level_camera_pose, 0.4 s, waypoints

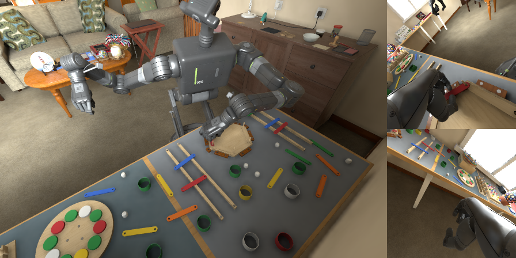R -483 536 675, 0 100 0, 31 0 -95, 19, tips 17 23 107, 17 70 107, 6 44 74, -10 40 66, -22 40 60. L 62 622 570, 0 100 6, 100 0 9, 4, tips 17 -33 106, 18 -60 108, 6 -45 64, -10 -42 58, -22 -41 52. Base. Camera 637, -2 70 71, 100 3 0
R379634419500600500531500405019t500500500i500500500m500500500r500500500l500500500 L515655393500600506600500509004t500500500i500500500m500500500r500500500l500500500 B500500500

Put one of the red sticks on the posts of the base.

Rt500499500m500500499 L515656393499600506600500509010t500504500i499495500m500500502r500501502l501501501
